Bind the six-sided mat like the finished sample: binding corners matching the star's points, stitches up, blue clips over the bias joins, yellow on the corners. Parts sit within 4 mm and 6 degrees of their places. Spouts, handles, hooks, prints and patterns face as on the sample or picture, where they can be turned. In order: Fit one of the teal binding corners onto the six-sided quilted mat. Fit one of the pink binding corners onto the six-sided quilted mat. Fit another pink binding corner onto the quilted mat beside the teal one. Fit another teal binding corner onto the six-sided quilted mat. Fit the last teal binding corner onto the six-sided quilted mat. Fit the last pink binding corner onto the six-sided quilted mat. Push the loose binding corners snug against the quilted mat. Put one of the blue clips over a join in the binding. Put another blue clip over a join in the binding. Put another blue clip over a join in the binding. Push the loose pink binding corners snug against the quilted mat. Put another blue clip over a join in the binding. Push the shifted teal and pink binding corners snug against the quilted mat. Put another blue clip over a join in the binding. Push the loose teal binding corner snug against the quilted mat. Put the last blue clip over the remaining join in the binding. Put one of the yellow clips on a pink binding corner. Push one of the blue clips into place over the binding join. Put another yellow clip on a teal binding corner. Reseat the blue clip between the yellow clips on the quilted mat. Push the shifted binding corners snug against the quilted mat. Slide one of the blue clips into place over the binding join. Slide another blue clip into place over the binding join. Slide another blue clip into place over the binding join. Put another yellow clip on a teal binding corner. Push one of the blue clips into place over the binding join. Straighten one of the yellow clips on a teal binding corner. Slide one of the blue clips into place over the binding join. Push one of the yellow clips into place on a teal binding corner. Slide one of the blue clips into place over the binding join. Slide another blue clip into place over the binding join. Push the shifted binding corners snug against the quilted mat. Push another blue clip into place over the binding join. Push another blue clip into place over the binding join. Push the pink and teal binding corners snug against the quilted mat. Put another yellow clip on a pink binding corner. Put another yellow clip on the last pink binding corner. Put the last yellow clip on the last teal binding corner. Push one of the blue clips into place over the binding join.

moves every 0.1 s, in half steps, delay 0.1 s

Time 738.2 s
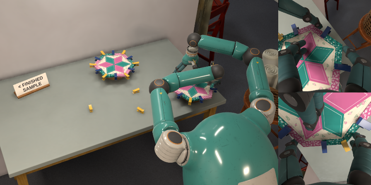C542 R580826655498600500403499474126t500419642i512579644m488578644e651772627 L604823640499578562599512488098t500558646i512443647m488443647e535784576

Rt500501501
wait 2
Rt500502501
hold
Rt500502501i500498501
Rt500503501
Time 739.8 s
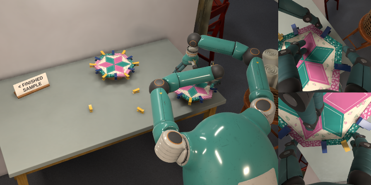C542 R580826654498600500403499474126t500418641i512579643m488580643e651772627 L604823640499578562598511487100t500559646i512442647m488442647e535784576

R499504503t500492494i500509494
Rt500497498i500505498
R498496505i500501500 L494520506497500490500m500504502
R497484504 L496506505498498492500m500503502
R499470503 L497490504
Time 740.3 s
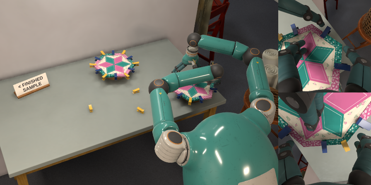C542 R580824655499600500403499474126t500412637i512587638m488587638e651771627 L604823640499579561599511487100t500560646i512441647m488444647e535784576

R501460502 L499472503499500494500
R498458508 L499458503m500499500
R494462515 L500454500m500497499
R496478514 L500468500m500496498
hold
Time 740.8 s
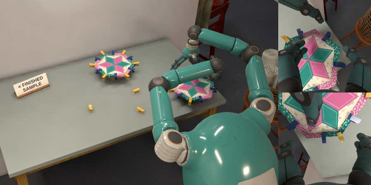C542 R580815657498600500403499474126t500412637i512587638m488587638e648768627 L604814640501579561599508487101t500560646i512441647m488443648e535780576

L500500500
R500500500
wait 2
Rt500502501i500499501m500499501
Rt500505504i500495504m500495504
Rt500510506i500490506m500490506
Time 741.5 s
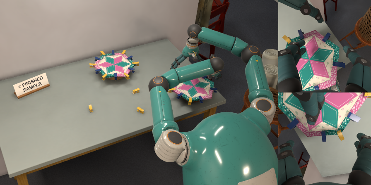C542 R580815657499600500403499474126t500412637i512587638m488587638e648768627 L604814640501579561599508487102t500560646i512441647m488441646e535780576

Rt500511507i500488507m500488507
Rt500509505
Rt500505503
hold
Ri500499501m500499501
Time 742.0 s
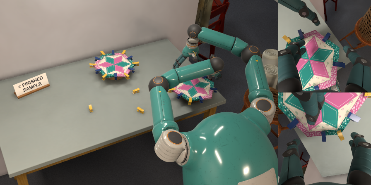C542 R580815657499600500403499474126t500424645i512575646m488575646e648768627 L604814640501579561599508487102t500560646i512441647m488441646e535780576

hold
hold
hold
hold
hold
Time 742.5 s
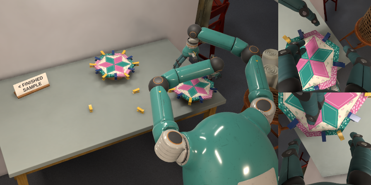C542 R580815657499600500403499474126t500425645i512574647m488574647e648768627 L604814640501579561599508487102t500560646i512441647m488441646e535780576

hold
hold
hold
hold
hold
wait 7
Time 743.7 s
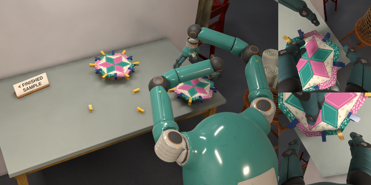C542 R580815657499600500403499474126t500425645i512574647m488574647e648768627 L604814640501579561599508487102t500560646i512441647m488441646e535780576

hold
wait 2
R493496499496504502500t500505500i500495500m500495500 L492496493496500500500t500491500i500508500m500509500
R484490500489510506500 L481492485491502500500t500487500i500512500m500512500e479488495
R470486500481520510500t500505500i500495500 L463492470485502501500i500512500m500512500
R459484495473530513500t500504500i500496500m500496500 L445496457479502502500t500493500i500512500m500512500
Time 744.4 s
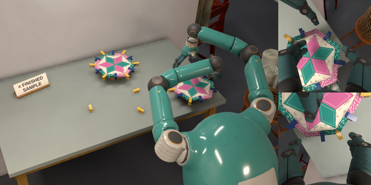C542 R577813657496600495402495480123t500429645i512569647m488569647e645768627 L601813638502582558599508486085t500551646i512449647m488449646e531778575

R457488480465538515500t500504500i500496500m500496500 L428504443470504503500t500496500i500512500m500512500
R468490465457544514500i500496500m500496500 L417506436465506503500t500497500i500512500m500512500
R493494454454546511500t500503500i500496500m500496500e525518505 L414510429461506503500t500494500i500512500m500512500e429502477
R520498448450546509500t500503500i500496500m500496500e560520506 L411514428461506503500t500492500i500512500m500512500
R541504450448542505500t500503500i500496500m500496500 L411514428461506503500t500491500i500512500m500512500e428492468
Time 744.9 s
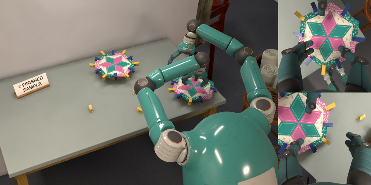C542 R569810650479592468403483517113t500434646i512564647m488564647e643771627 L583814623502594535598506480064t500545646i512464647m488464646e517779572

R552508454445540503500t500503500i500496500m500496500 L412516429460506501500t500488500i500512500m500512500e430478463
R554514457445536500500t500503500i500496500m500496500 L424520439466504500500t500488500i500510500m500510500e439474463
R555518459444534498500t500503500i500496500m500496500 L436526448471504502500t500488500i500505500m500505500
R547522465451528497500t500503500i500496500m500496500 L463534470480502502500t500487500i500504500m500504500
R537524476461520496500t500503500i500496500m500496500 L486538491489502501500t500496499i500504499m500504499
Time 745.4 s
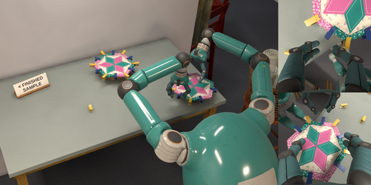C542 R583813636458566437418503558101t500439646i512558647m488558647e668781626 L560820604501600503597500474031t500528646i512479647m488479647e498778562

R520526487478510498500t500503500i500496500m500496500 L504532507496500500500t500489496i500511497m500511497
R509526495t500503500i500496500m500496500 L512518514t500496499i500502500m500502500
R502516499498500501500t500503500i500496500m500496500 L510508510t500489497i500506498m500505498
Rt500504500i500496500m500496500 L505502504t500501502i500495502m500495502
Rt500504500i500496500m500496500 Li500496501
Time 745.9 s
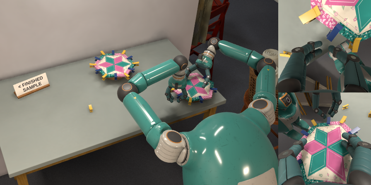C542 R587818633454557432423512562092t500444646i512552647m488552647e672785625 L562826606501600500597499474013t500516643i512486645m488486645e500780564

Rt500504500i500496500m500496500
Rt500504500i500496500m500496500
Ri500495500m500496500
Rt500503500i500495500m500496500
R501498497t500504500i500495500m500495500 L500498500
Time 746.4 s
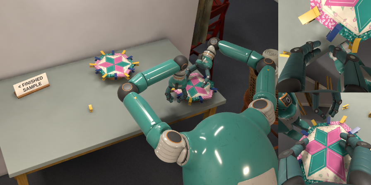C542 R587818633454557432422512562081t500449646i512546647m488547647e672785625 L562826606501600500597499474020t500519645i512482646m488482647e500780564

Rt500504500i500495500m500495500
Rt500504500i500495500m500495500
Rt500504500i500495500m500495500
Ri500495500m500495500
Rt500504500i500495500m500495500
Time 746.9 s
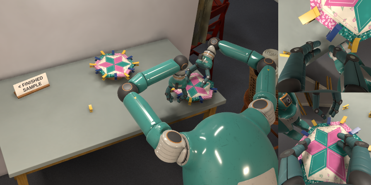C542 R587818633454557432422512562069t500454646i512540647m488540647e672785625 L562826606501600500597499474020t500519645i512482646m488482647e500780564

Rt500504500i500495500m500495500
Rt500505500i500495500m500495500
Rt500505500i500495500m500495500
Rt500505500i500495500m500495500
Rt500505500i500495500m500495500
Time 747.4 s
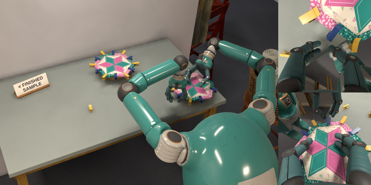C542 R587818633454557432422512562056t500460646i512533647m488534647e672785625 L562826606501600500597499474020t500519645i512482646m488482647e500780564

Rt500505500i500495500m500495500
Rt500505500i500494500m500494500
Rt500505500i500494500m500494500
Rt500505500i500494500m500494500
Rt500505500i500494500m500494500
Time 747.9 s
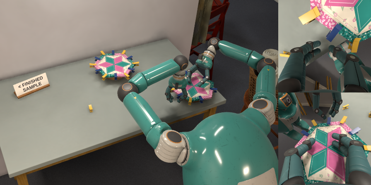C542 R587818633454557432422512562041t500467646i512525647m488526647e672785625 L562826606501600500597499474020t500519645i512482646m488482647e500780564

Rt500505500i500494500m500494500
Rt500506500i500494500m500494500
Rt500506500i500494500m500494500
Rt500506500i500494500m500494500
Rt500506500i500494500m500494500
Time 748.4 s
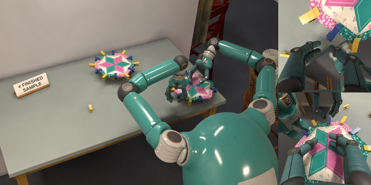C542 R587818633454557432422512562027t500475646i512518647m488519647e672785625 L562826606501600500597499474020t500519645i512482646m488482647e500780564

Rt500506500i500494500m500494500
Rt500506500i500494500m500494500
Rt500506500i500494500m500494500
Rt500506500i500494500m500494500
Rt500506500i500494500m500494500
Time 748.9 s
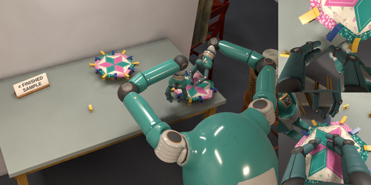C542 R587818633454557432422512562008t500484646i512509647m488509647e672785625 L562826606501600500597499474020t500519645i512482646m488482647e500780564

Rt500506500
Rt500506500
Rt500506500
Rt500503499i500498499m500497499
Rt500509495i500493496m500492496
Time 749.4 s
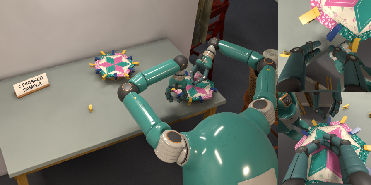C542 R587818633454557432422512562000t500492646i512504647m488505647e672785625 L562826606501600500597499474020t500519645i512482646m488482647e500780564

Rt500512494i500490495m500489495
Rt500520488i500484491m500484491
Rt500514492i500489494m500489494
Rt500507496i500494497m500494497
Rt500499500i500501500m500501500
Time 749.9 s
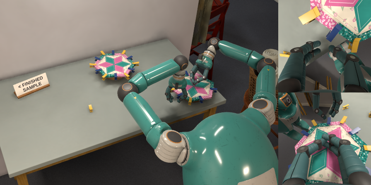C542 R587818633454557432422512562000t500496643i512501645m488501645e672785625 L562826606501600500597499474020t500519645i512482646m488482647e500780564

Rt500499500
R501506502t500499500i500501500m500501500
R502512504
R502516504 L503500505
R502518504 L509500513500502500500
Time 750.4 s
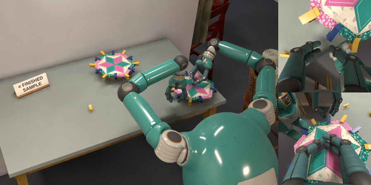C542 R587820633454557432422512562000t500494644i512503646m488503646e672786625 L562826606501600500597499474020t500519645i512482646m488482647e501780564

R502522504t500501500e496502502 L514500517
R501530502 L515500519501502502500
R503532501501500497500i500499500 L516500516
R505532502 L515500515
L511502512
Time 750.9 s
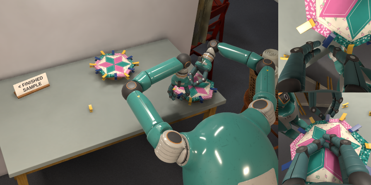C542 R586822633453556432422511562000t500493644i512503646m488500643e671786626 L565825609500600500596500473020t500519645i512482646m488482647e505780567

Rt500501500
R507530501
Rm500503503
Ri500499500 L499500503
hold
Rt500501500m500504503
L500502504
Rt500500499
L500502504
